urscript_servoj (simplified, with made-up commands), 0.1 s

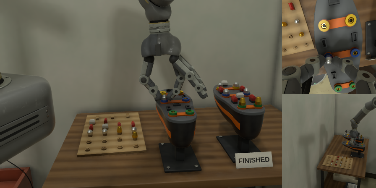R joints 2 35 -10 106 -8 44 52, 586 -107 180, 1 -6 -100, 24 -97 6, 13, tips 0 -20 176, 30 111 167, 0 17 178, -30 111 167. Torso joints 791. Base. Camera -159 -379 427, 86 40 -30, 41 -91 -3
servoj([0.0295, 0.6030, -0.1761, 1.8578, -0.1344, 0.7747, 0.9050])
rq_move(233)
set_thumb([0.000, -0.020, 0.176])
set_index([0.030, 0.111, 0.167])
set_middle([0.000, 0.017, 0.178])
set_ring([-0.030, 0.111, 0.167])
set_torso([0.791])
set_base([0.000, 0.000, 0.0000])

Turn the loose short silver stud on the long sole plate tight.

servoj([-0.0835, 0.6379, -0.3161, 1.8274, -0.0419, 0.8354, 1.3028])
rq_move(255)
set_thumb([0.000, -0.015, 0.175])
set_middle([0.000, 0.012, 0.176])
set_base([0.000, 0.000, -0.0002])
